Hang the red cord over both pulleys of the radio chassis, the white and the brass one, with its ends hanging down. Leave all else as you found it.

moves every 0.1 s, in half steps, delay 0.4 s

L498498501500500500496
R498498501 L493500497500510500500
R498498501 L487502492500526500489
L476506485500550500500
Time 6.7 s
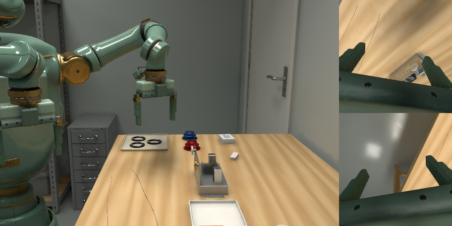C513 R417571431500600500586500551110e346511420 L487570504500600500586500551110e478499575

L463512477500576500488
L455516475500594500500
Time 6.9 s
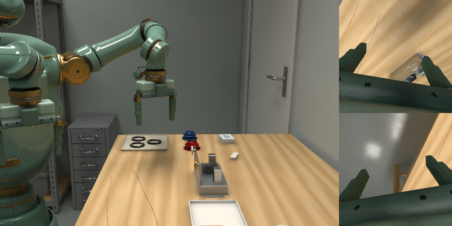C513 R417571431500600500586500551110e346511420 L487570504500600500587500549106e478499575

L455518475498598501488
L456520477498598501500e516520473
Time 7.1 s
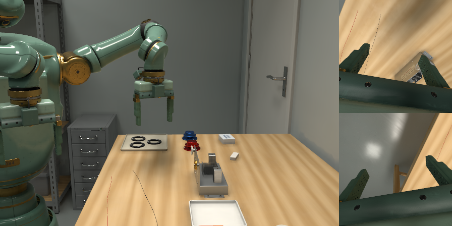C513 R417571431500600500586500551110e346511420 L484570503500600500594500533095e479500573

L455522479498598501489
L459524482498596501500
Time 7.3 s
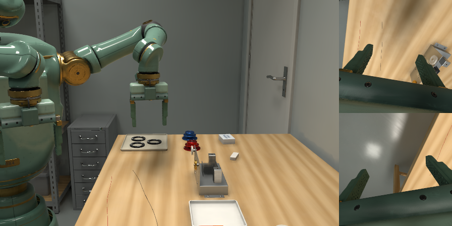C513 R417571431500600500586500551110e346511420 L480572500500600501600500499083e481501570

L460526483498596501488
L463528484498598501500
